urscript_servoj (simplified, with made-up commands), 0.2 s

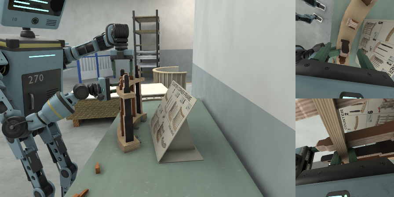R joints 42 7 -36 100 -152 31 90, 569 51 261, 72 70 -1, 0 -1 -100, 18. L joints 116 11 -94 59 -76 97 154, 557 80 328, 0 -1 -100, 96 26 0, 78. Torso joints 507. Base. Camera 1025 -815 471, -33 90 -27, 94 34 -2
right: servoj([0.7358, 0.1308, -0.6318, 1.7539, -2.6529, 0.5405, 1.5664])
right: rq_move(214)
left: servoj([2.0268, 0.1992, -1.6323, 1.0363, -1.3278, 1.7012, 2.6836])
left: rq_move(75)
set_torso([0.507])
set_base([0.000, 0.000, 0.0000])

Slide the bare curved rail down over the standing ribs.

right: servoj([0.7030, 0.1444, -0.6524, 1.7200, -2.6432, 0.4671, 1.5431])
right: rq_move(255)
left: servoj([2.0700, 0.1712, -1.6162, 0.9675, -1.3084, 1.7572, 2.6523])
